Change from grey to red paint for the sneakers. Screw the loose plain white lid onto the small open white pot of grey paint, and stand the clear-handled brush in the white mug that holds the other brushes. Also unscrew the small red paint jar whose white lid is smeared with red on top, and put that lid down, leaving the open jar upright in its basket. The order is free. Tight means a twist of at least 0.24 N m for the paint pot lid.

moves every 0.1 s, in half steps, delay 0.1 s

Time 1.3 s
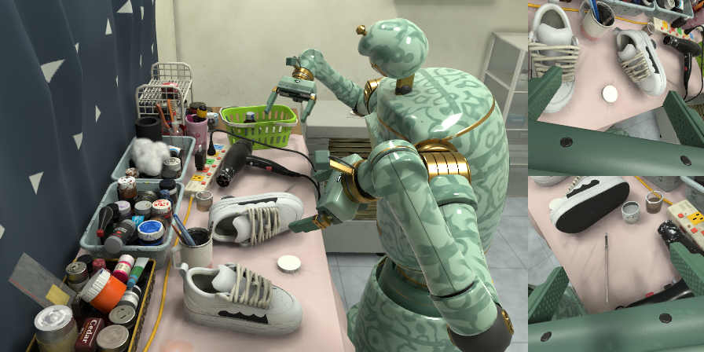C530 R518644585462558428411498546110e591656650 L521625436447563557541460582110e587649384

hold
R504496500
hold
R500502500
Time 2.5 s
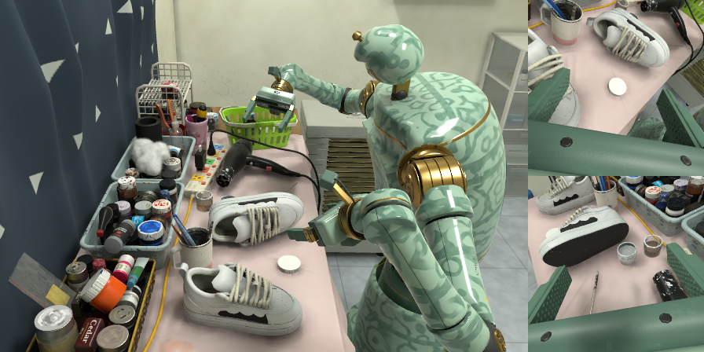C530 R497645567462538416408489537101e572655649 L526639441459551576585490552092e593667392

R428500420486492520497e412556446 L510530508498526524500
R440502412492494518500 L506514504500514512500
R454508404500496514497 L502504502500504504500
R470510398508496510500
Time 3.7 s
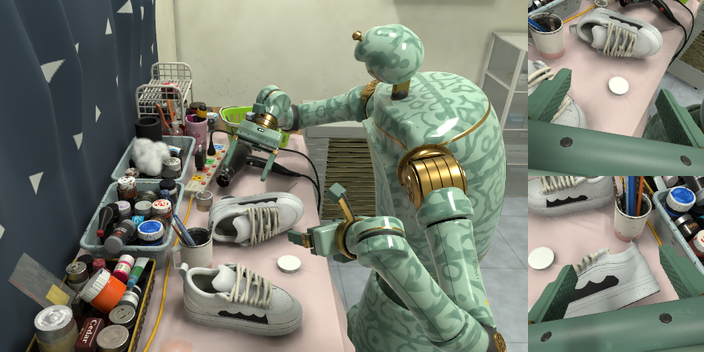C530 R493653507468564430405475520084e520652608 L527643442463547580591500542092e596670395

R556516414540502488500
R556514414540500486500
R556518416542498486495
R554526420542498484500
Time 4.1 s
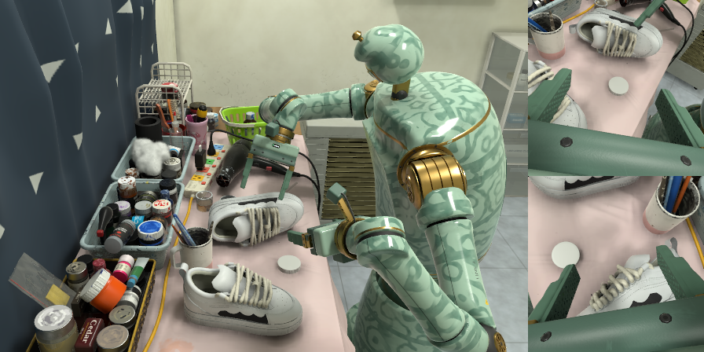C530 R505657489475585453403478513079e510635583 L527643442463547580591500542092e596670395

R550540430542498484500
R540562448542498480500e513480390
R530582468540496478500e516504410
R520596488536496478500e516522436
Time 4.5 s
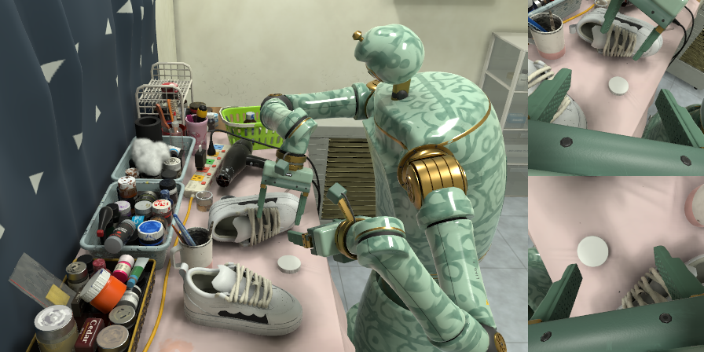C530 R513669478488597482401489506079e511629559 L527643442463547580591500542092e596670395

R510596500530496480500e516530456
R506580506522496484500 L502498500
R504554506514496488500
R502526504
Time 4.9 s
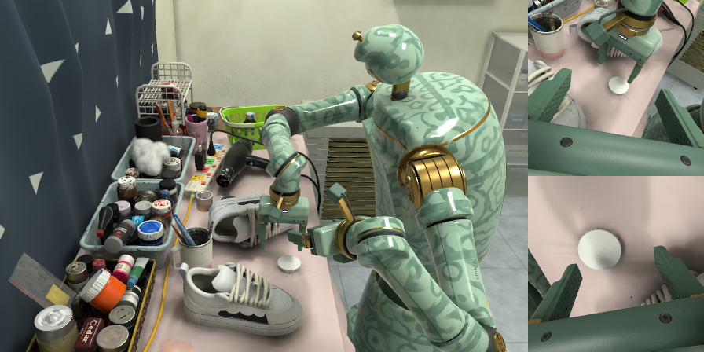C530 R515686478500600499400500503079e514635552 L527643442463547580591500542092e596670395

R502506500
R502500500
hold
R504502500
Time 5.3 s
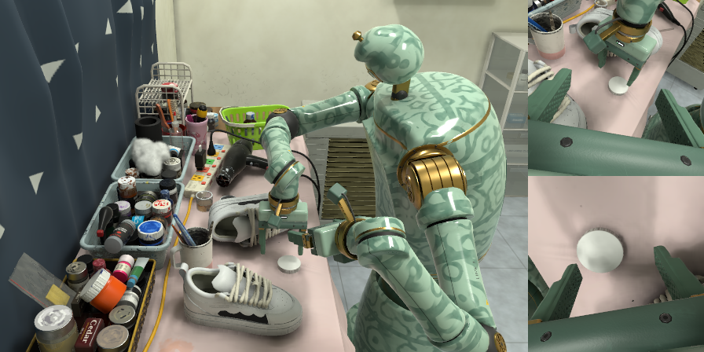C530 R515687478501600499400501502079e514635551 L527643442463547580591500542092e596670395

R516508496
R526518494502500502500
R524528494
R516534496
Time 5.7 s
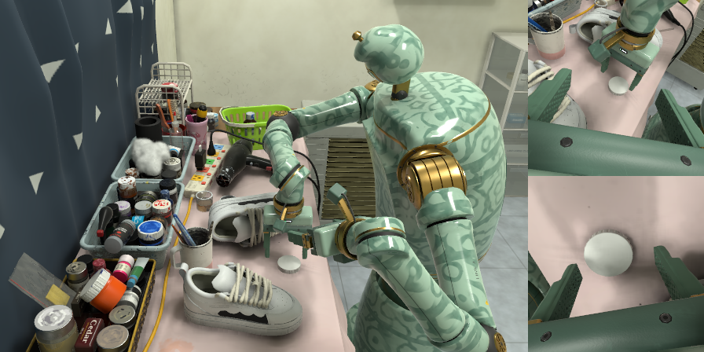C530 R519691477500600500400500502079e515637550 L527643442463547580591500542092e596670395

R508530500
R504520500
R500510500
hold
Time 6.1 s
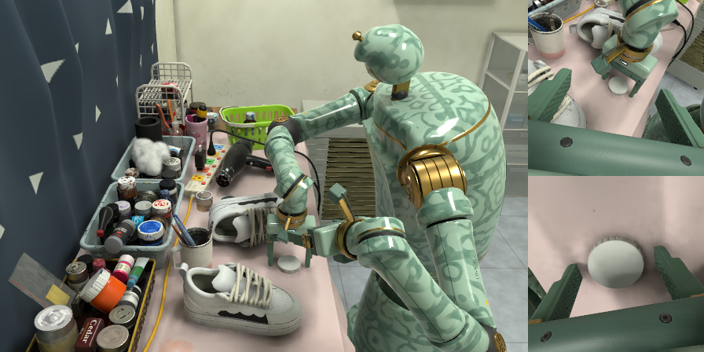C530 R520695477500600500400500502079e516640550 L527643442463547580591500542092e596670395

hold
R502498502500500500460
R502498502500500500460
R502498500500500500460
